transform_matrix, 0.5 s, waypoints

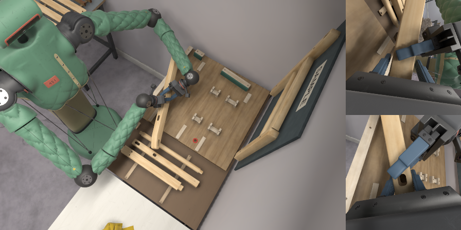R 569 340 181, 27 67 -70, 73 33 60, 40. L 555 350 184, -39 -77 -50, -54 -25 80, 66. Base. Camera 930 -182 1525, -18 32 -93, 81 58 4
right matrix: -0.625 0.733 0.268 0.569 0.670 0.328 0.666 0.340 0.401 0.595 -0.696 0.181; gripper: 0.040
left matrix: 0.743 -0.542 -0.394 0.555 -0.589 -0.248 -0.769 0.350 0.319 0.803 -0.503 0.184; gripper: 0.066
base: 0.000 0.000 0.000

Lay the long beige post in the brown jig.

right matrix: -0.625 0.734 0.267 0.569 0.668 0.325 0.669 0.340 0.404 0.596 -0.694 0.182; gripper: 0.030
left matrix: 0.744 -0.541 -0.393 0.555 -0.588 -0.249 -0.770 0.349 0.319 0.803 -0.503 0.183; gripper: 0.026
base: 0.000 -0.001 0.000
